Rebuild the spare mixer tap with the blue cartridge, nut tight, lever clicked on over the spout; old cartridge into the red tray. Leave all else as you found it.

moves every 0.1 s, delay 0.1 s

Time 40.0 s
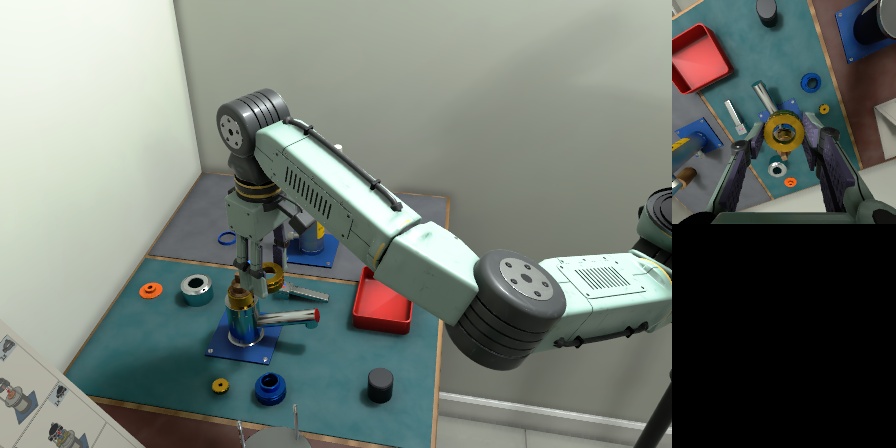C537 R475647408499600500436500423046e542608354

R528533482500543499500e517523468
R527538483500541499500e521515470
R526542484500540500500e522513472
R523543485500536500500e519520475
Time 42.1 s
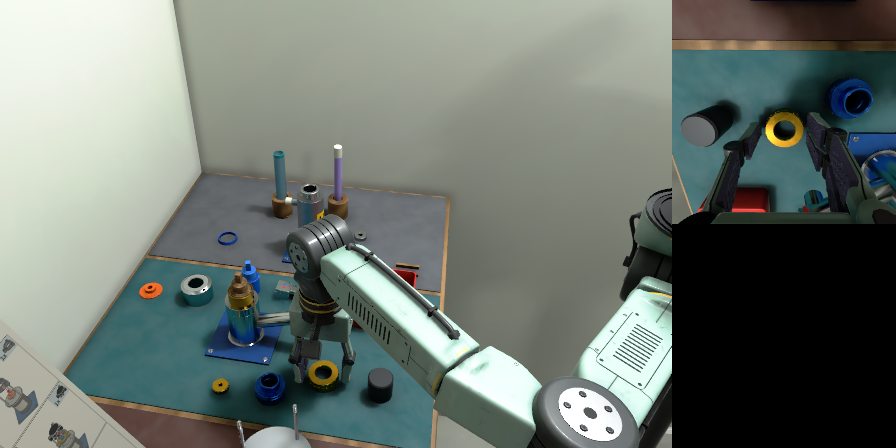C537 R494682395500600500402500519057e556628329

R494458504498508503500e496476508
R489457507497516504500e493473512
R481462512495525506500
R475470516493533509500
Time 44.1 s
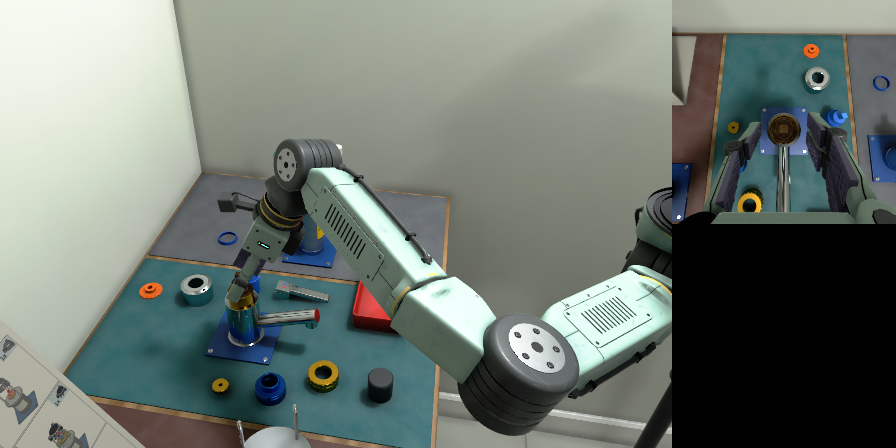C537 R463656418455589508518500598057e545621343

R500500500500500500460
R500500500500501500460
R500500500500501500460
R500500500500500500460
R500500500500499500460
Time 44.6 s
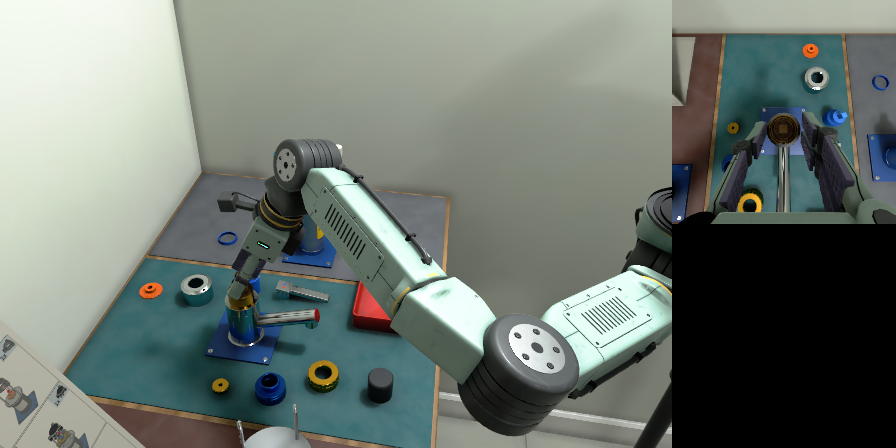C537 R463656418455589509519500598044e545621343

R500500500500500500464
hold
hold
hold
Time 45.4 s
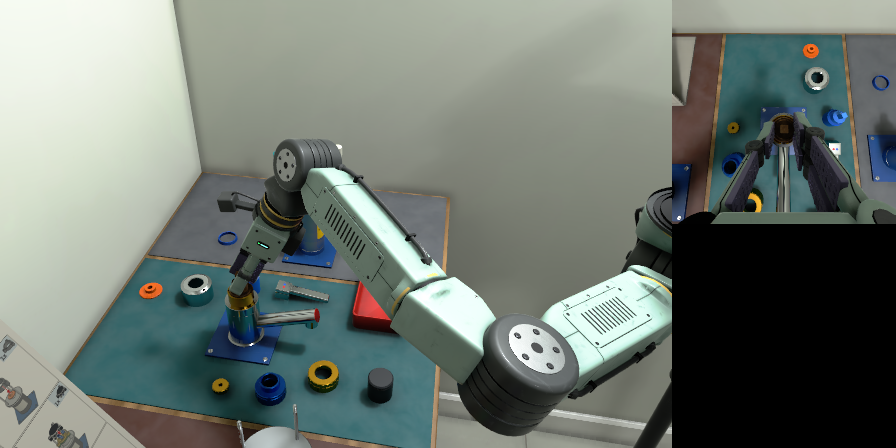C537 R463656418455589509519500598023e545621343

R500472500e500485505
R501464500e501480506
R505459503e501478508
R510459508500501500500e502478508
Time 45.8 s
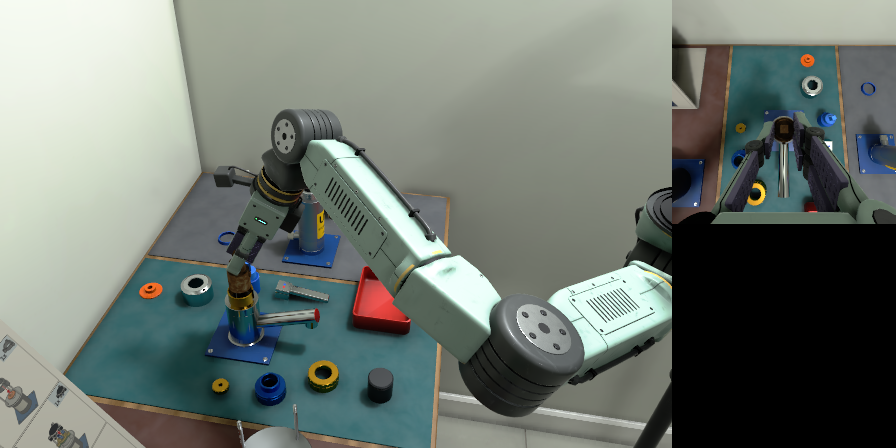C537 R463643418455589509519500598023e545615345

R520464516500502500500
R530474522500503500500
R538487527500504500500
R542497528500505500500e504493498
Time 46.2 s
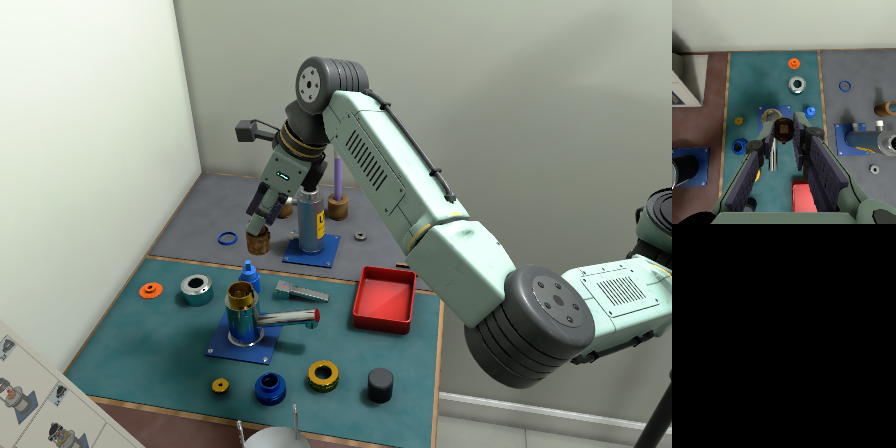C537 R473630425455589510522500598023e546608347

R544507525500505499500e505497495
R546514522500505499500e506500493
R545520516500504499500e506505490
R544525511500504499500e506509488
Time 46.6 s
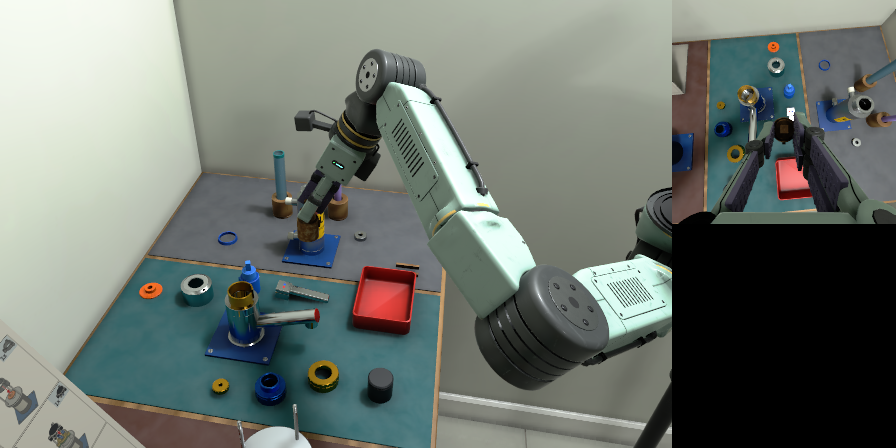C537 R492633434456589513529500596023e548606345

R543529506500504499500e507512485
R542532503500504499500e507514485
R540534501501504499500e508514486
R537535501500503499500
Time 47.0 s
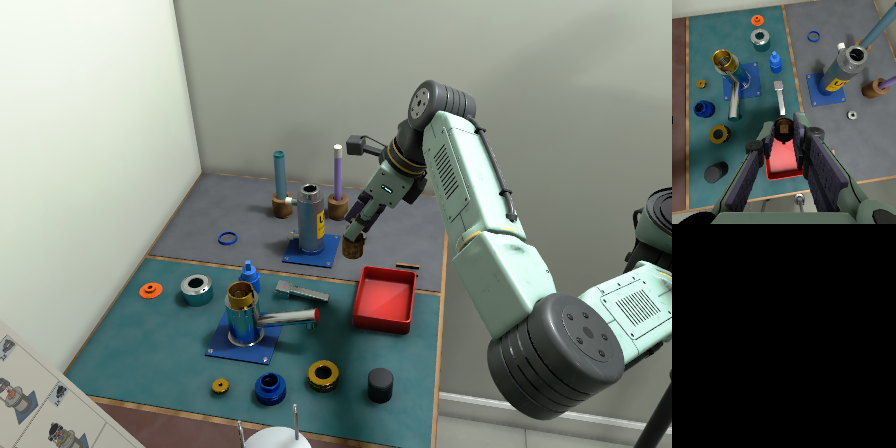C537 R510646436457589515534500594023e551610340

R532534501500503499500
R524532500
R514526500
R506519500500501500500
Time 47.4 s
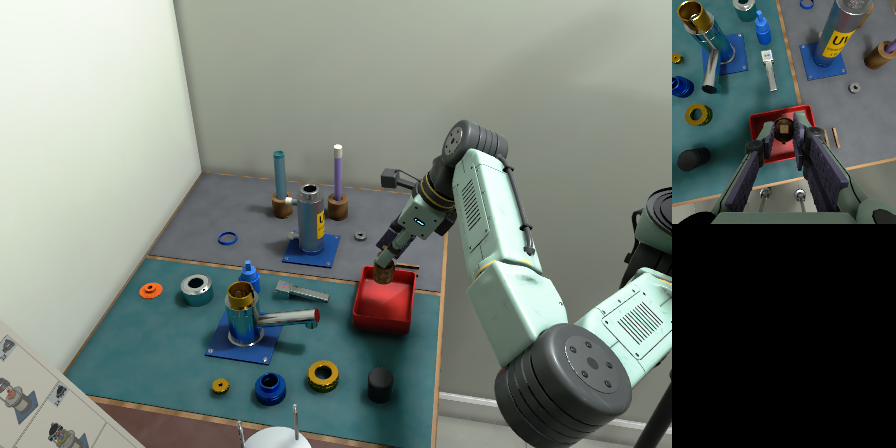C537 R522659435458589517537500593023e553616336

R502510500
R500503500
hold
hold
R500507500e501500499
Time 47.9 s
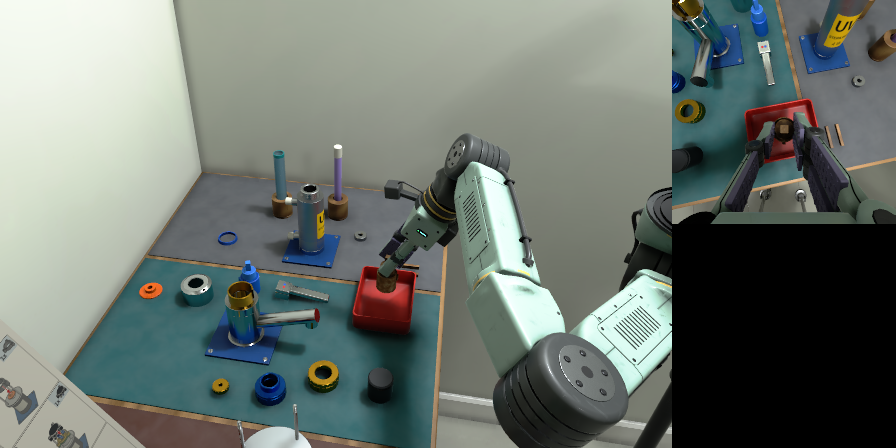C537 R523663435458589517538500593023e552619335

R500514500
R500519500
R500519500
R500516500
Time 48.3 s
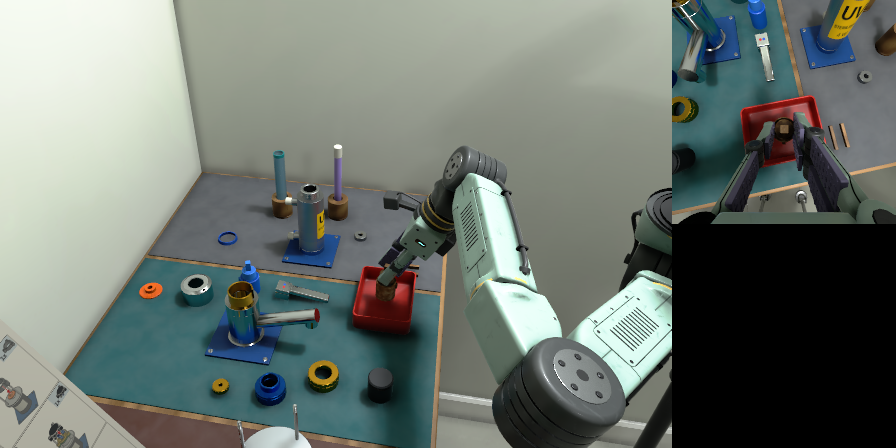C537 R523668435458589517538500593023e552620335

R500513500
R500507500
R500502500
hold
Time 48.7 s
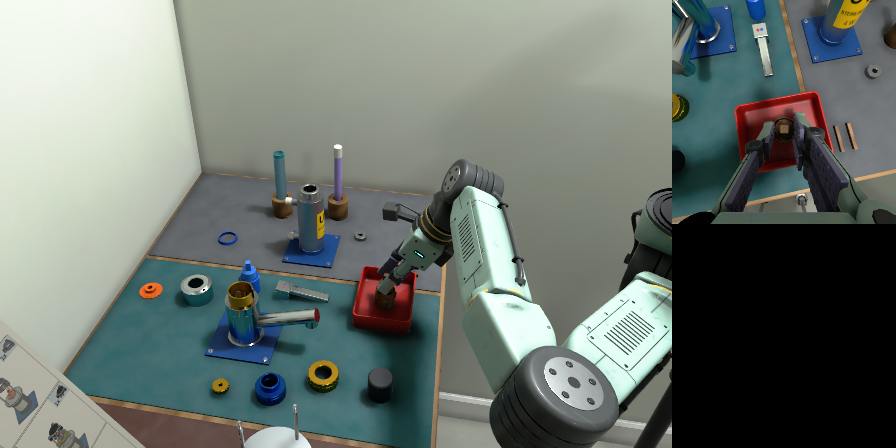C537 R523674435458589517538500593023e552623334

hold
R500500500500500500519
hold
hold
R500499499
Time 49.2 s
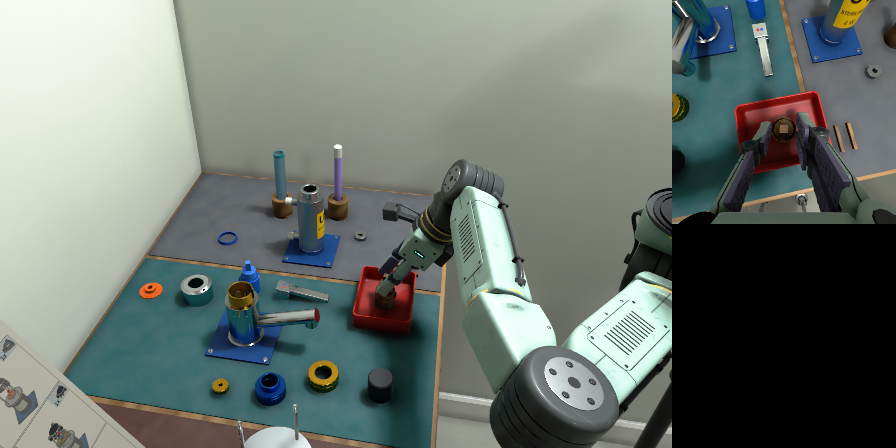C537 R523674435458589517538500593035e552623334

R500492499
R500484500
R496474501500499499500
R490469502500497497500e498481507
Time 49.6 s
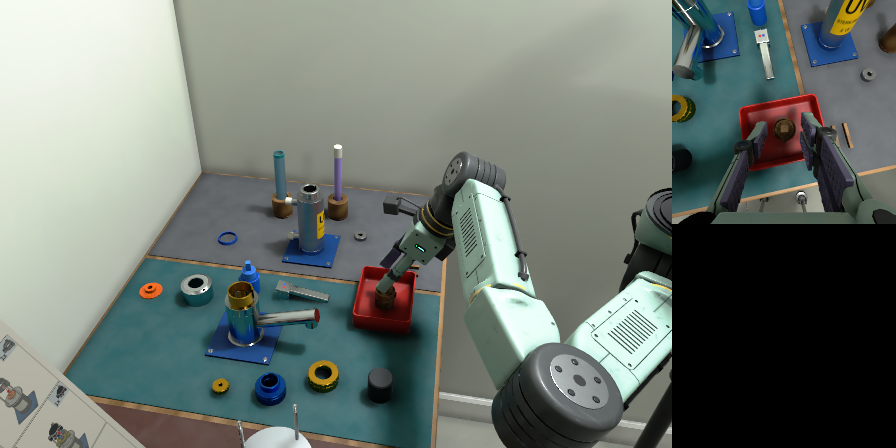C537 R523669435458589517538500593042e552622334

R476473503500491494500
R462482506500486492500
R454493507500483490500
R450496507501482489500
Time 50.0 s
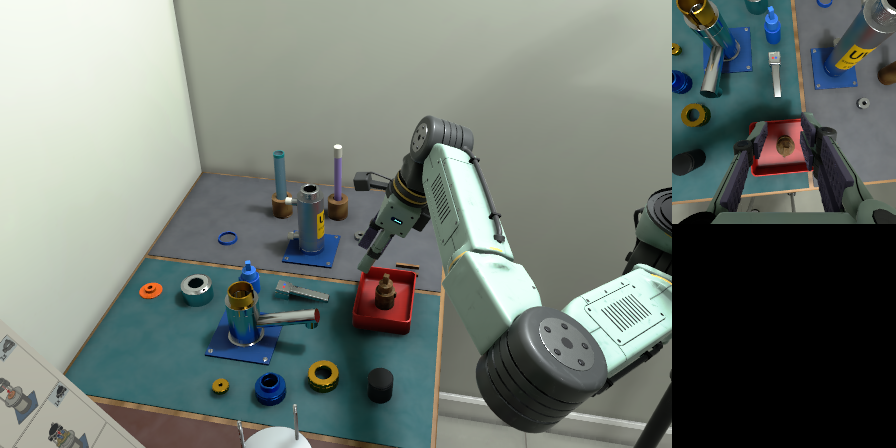C537 R511659437464593511524497597042e549615340

R449498507501481489500e477496533
R449498507501481489500e477495537
R448499508500481489500e477497540
R449499507500482489500e478500543
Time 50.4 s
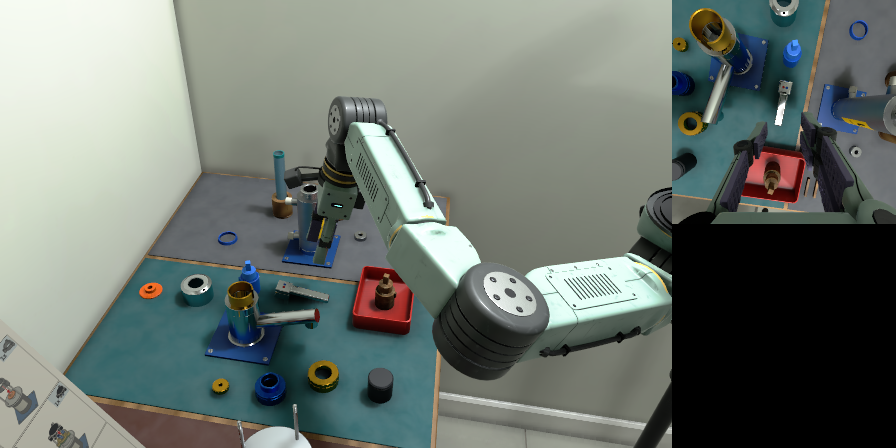C537 R490658441479598504497495600042e539614355

R450500507500482490500e479502546
R451502507501482490500e481505548
R457508507501484491500e484507547
R464514505500487493500
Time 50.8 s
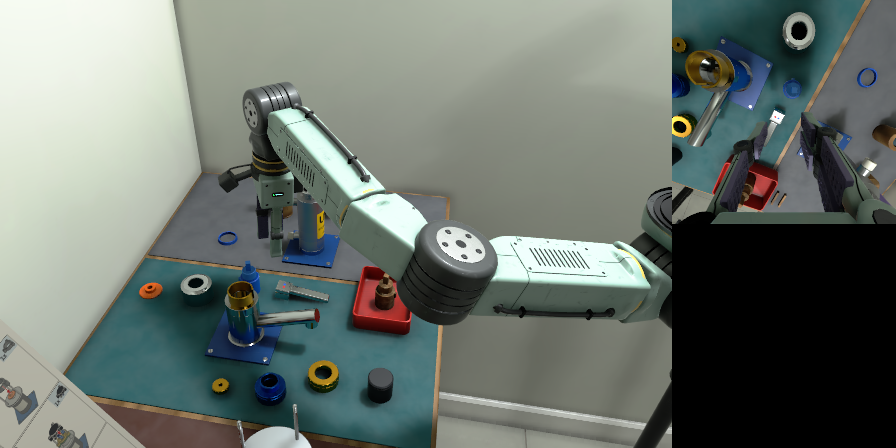C537 R470658445496600501471498596042e531615375

R479517503499492497500
R492516501
R498510499
R499504499
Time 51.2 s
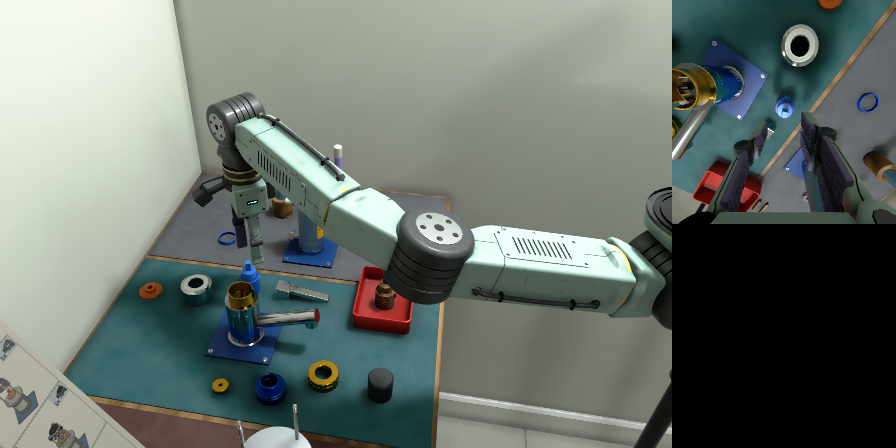C537 R462665447501600500461500592042e528618387

hold
R500500501500500500500
hold
hold
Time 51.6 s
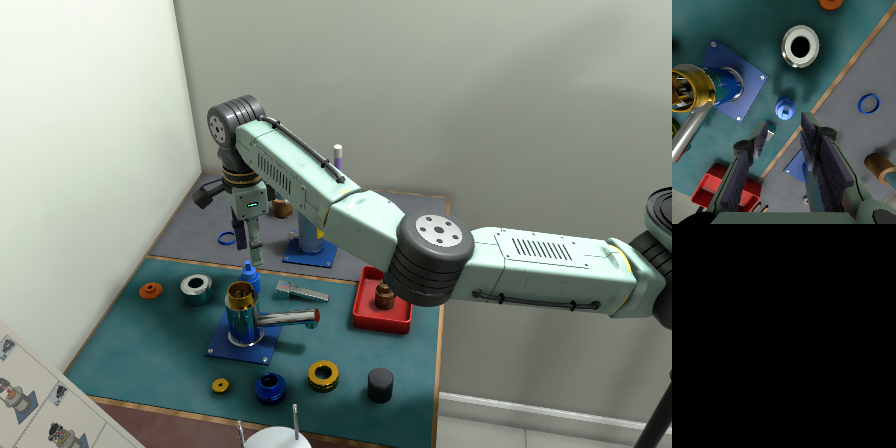C537 R462665447500600500461500592042e528619386

R497506499
R494512498
R494518499
R495521499
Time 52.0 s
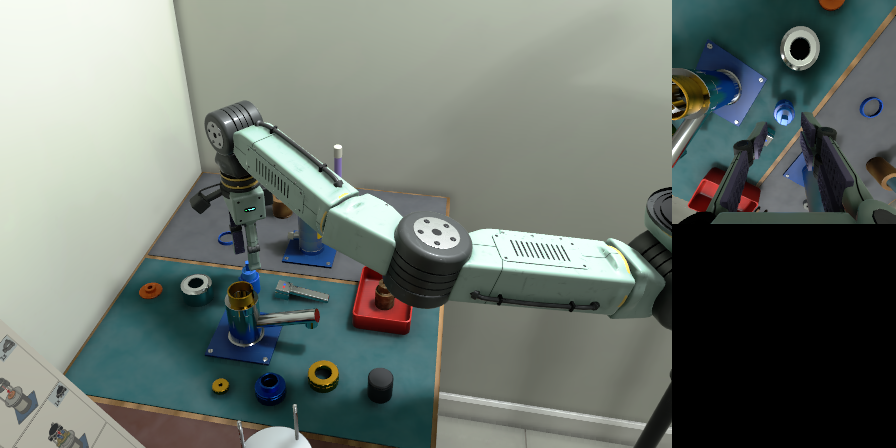C537 R461668446500600500462500592042e527620387

R498519499
R499515499
R500508500
hold
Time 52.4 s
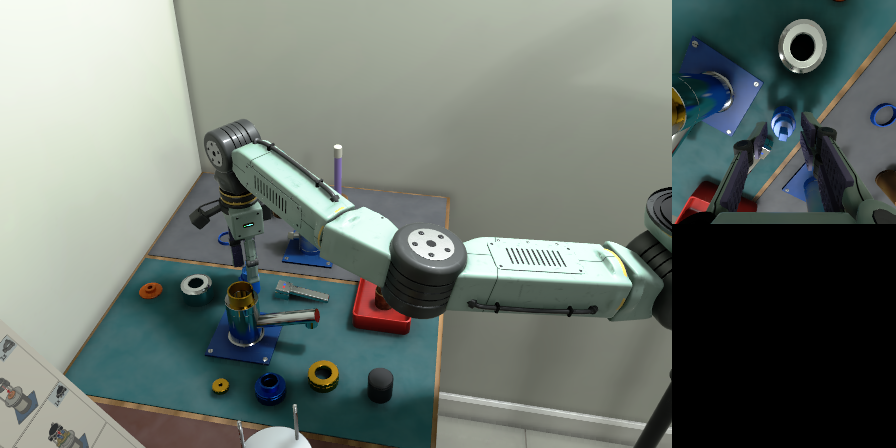C537 R460676446500600500461500592042e527625387

hold
hold
R500500500500500500460
R500500500500500500460
R500500500500500500460
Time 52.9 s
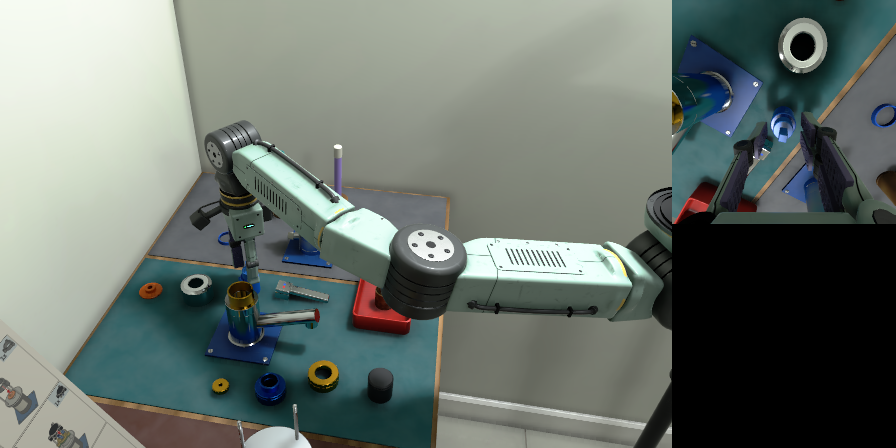C537 R460676446500600500461500592042e527625386

R500500500500500500461
hold
R500499500
R500492500e502492500
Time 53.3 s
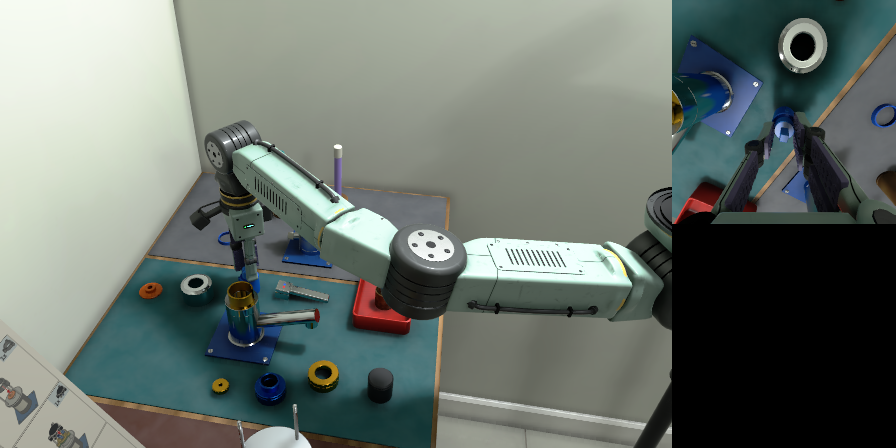C537 R460676446500600500461500592024e527625386

R500483499500497500500
R500470495500488500500
R501462492500477500500
R501456488500468500500
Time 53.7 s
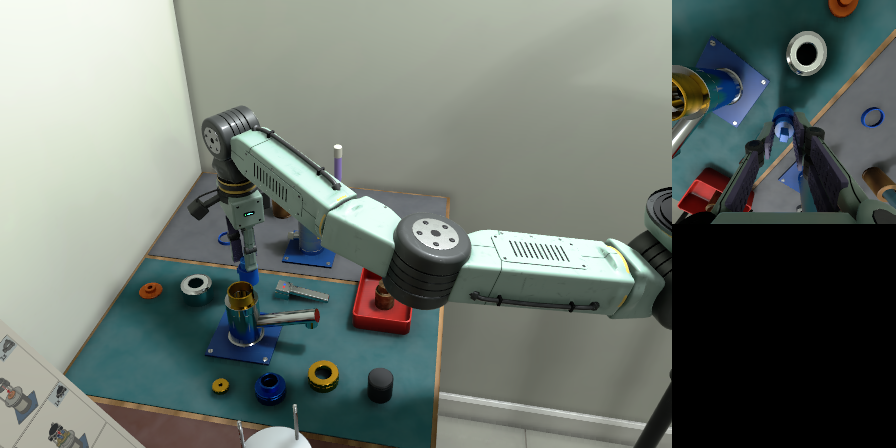C537 R460667445500600500451500587023e527621387

R501456486500462500500e506476500
R501458485500458500500e507475500
R501461485500457500500e507477501
R501464485500457500500e506480501
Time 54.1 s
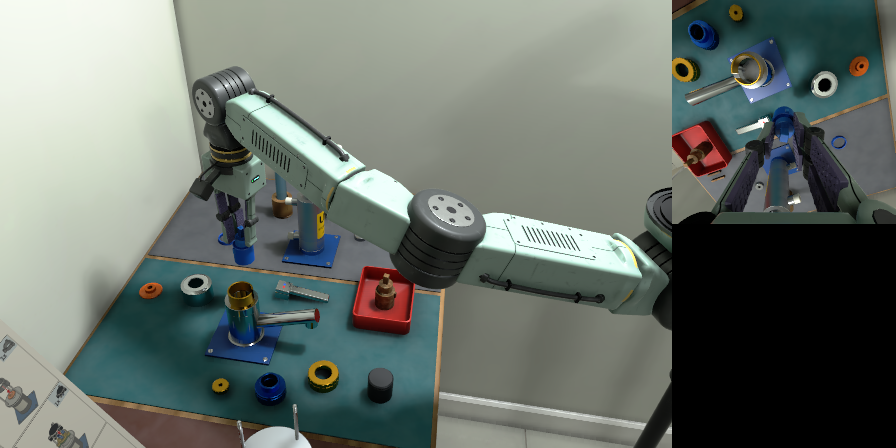C537 R460651440500600500417500555023e530612386

R502467486500458499500e506483502
R501472486500459500500e505485501
R501477486500459500500e505487500
R501481485500458500500e505489498
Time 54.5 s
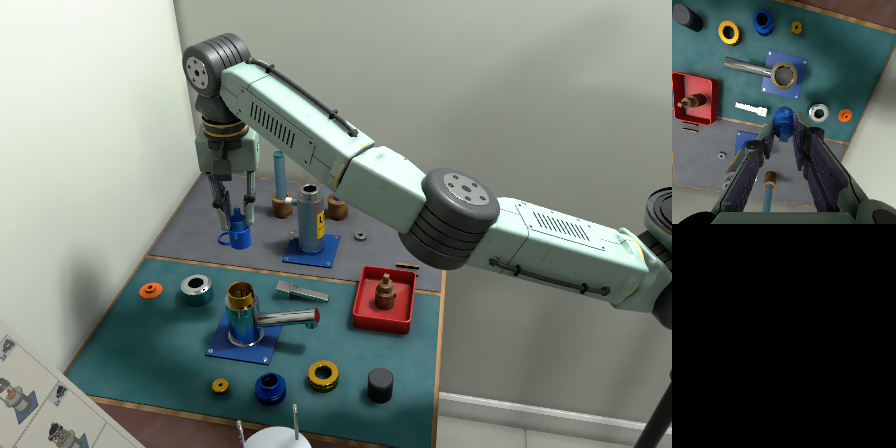C537 R460637434500600500400500497023e532604386

R502485485500458500500e505490495
R501489485500459500500
R501493485500458499500
R501498485500458499500
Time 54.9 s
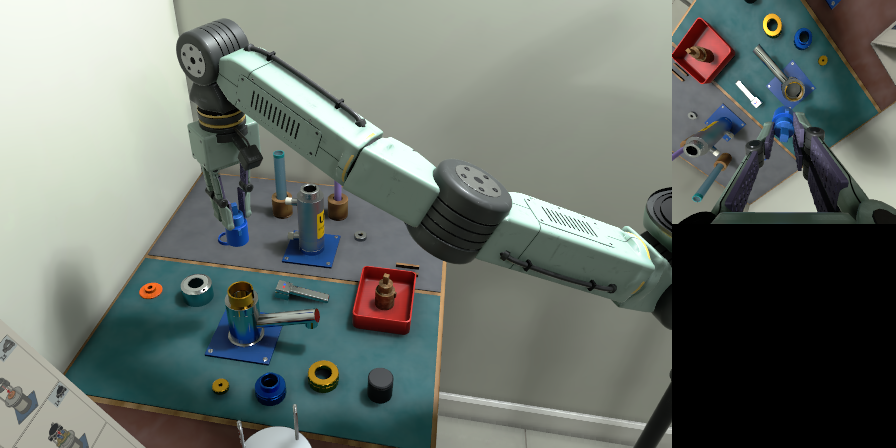C537 R461631428499600500420500441023e534600384

R501502486500459500500e504497487
R501509485500458500500e505498483
R502516486500460500500e505501481
R501527489500468500500
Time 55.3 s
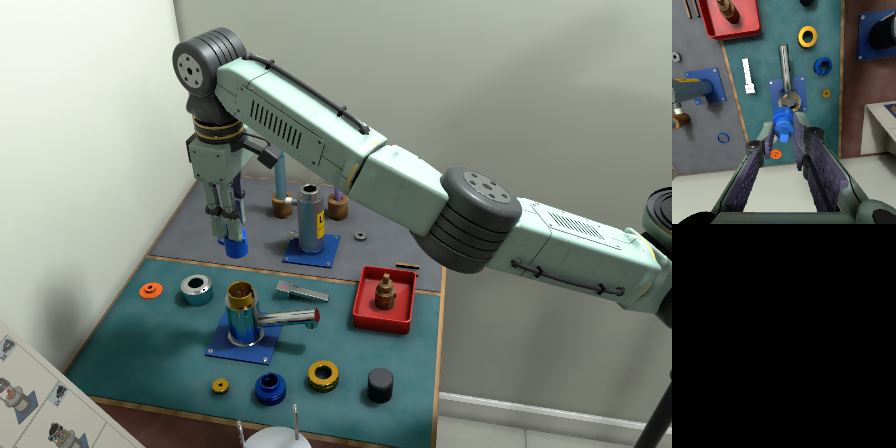C537 R461632421500600500476500403023e536599379

R500534492500478500500
R500530496500489500500
R500522499
R501510501
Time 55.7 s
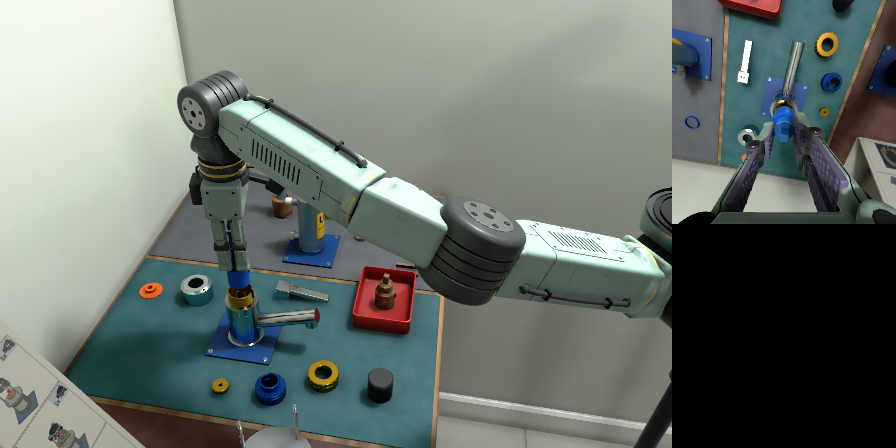C537 R461645418500600500503500400023e536603371

hold
hold
hold
R499500499500499500500
R499501500
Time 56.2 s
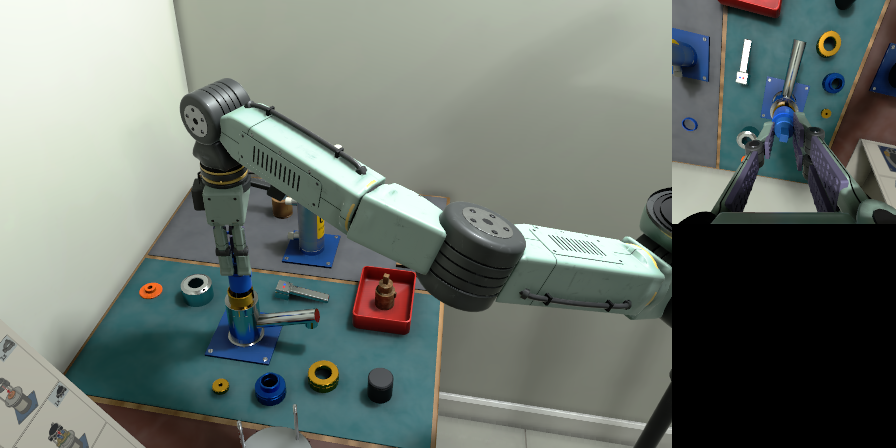C537 R461646418500600500502500400023e536605370

R499503500
R499505500
R500505500
R500505500
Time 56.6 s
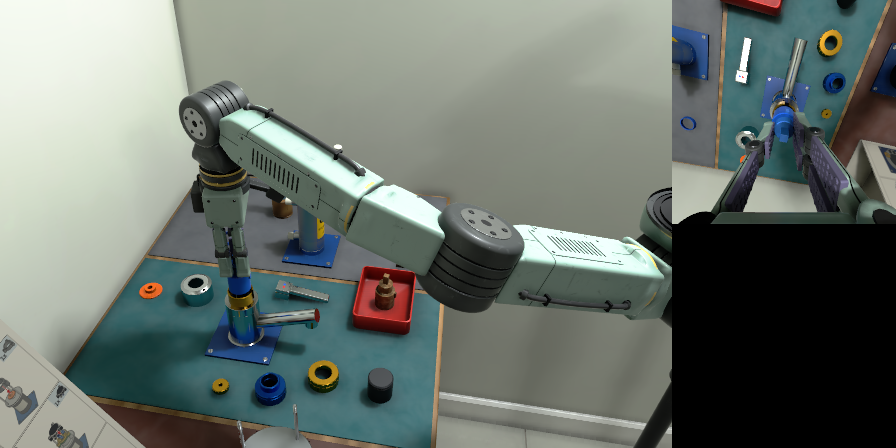C537 R461647418500600500503500400023e535605370

R500505500
R500506500
R500505500e501499498
R500505500e501499499
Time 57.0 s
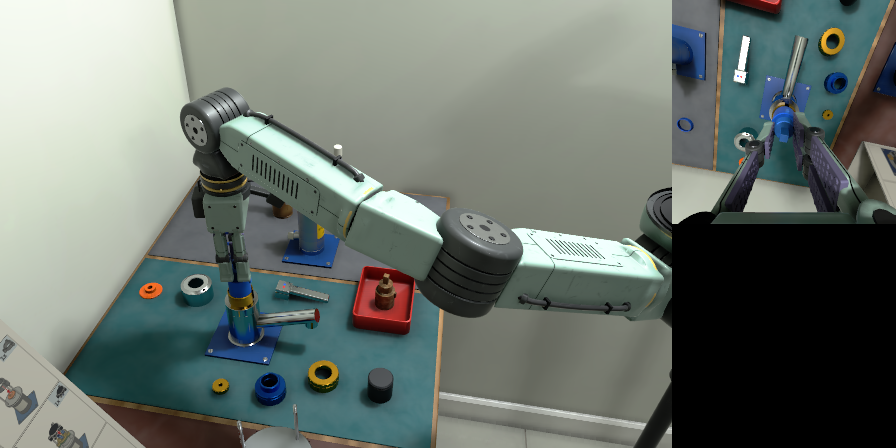C537 R461649418500600500503500400023e535606370

R500505500e500500499
R500506500
R500505500
R500506500
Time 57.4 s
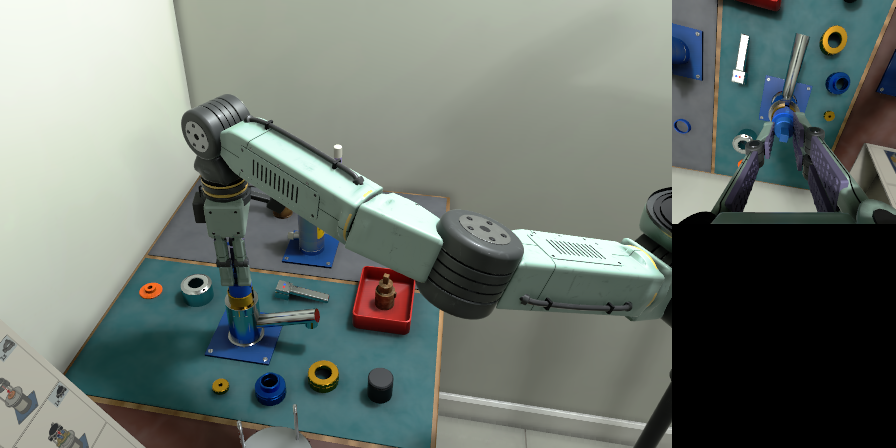C537 R461652418500600500503500400023e535606369

R500506500
R500506500
R500505500
R500505500
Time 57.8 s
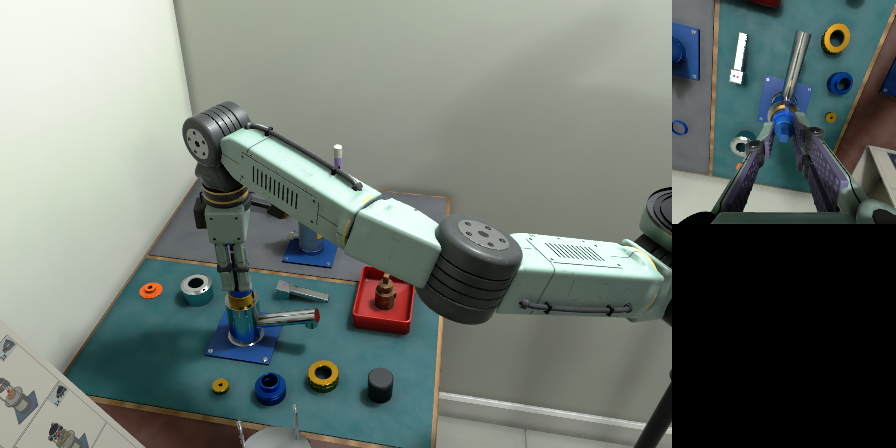C537 R461655418500600500503500400023e535608368

R500505500
R500505500
R500504500
hold
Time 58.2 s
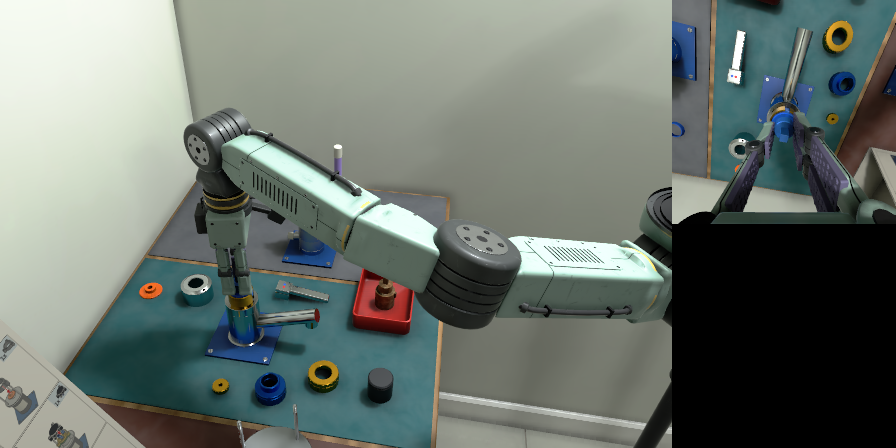C537 R461657418499600500503500400023e535609368

hold
R500502500500500500539
hold
hold
